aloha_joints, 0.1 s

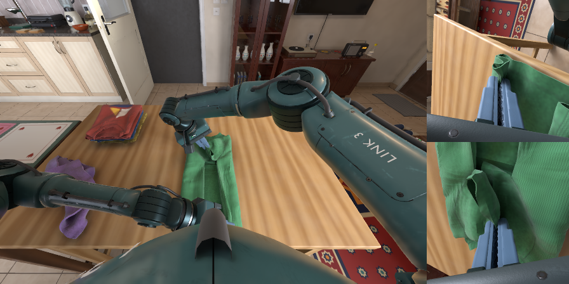R joints 95 -13 -119 59 89 -84 -128, 524 31 847, 24 -38 -89, -28 85 -44, 3. L joints 62 41 -102 135 42 -35 -76, 241 -40 831, 0 -77 -63, 0 63 -77, 3. Torso joints 349. Base. Head 0 45. Camera 111 0 1279, 71 0 -71, 0 -100 0
[1.074, 0.717, -1.777, 2.351, 0.739, -0.606, -1.327, 0.03, 1.658, -0.232, -2.068, 1.029, 1.552, -1.469, -2.226, 0.03, 0.349, 0.000, 0.000, 0.000, 0.000, 0.787]

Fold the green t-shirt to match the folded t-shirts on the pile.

[1.062, 0.731, -1.784, 2.340, 0.730, -0.569, -1.344, 0.00, 1.624, -0.247, -2.057, 1.005, 1.509, -1.481, -2.248, 0.00, 0.350, 0.000, 0.000, 0.000, 0.000, 0.787]
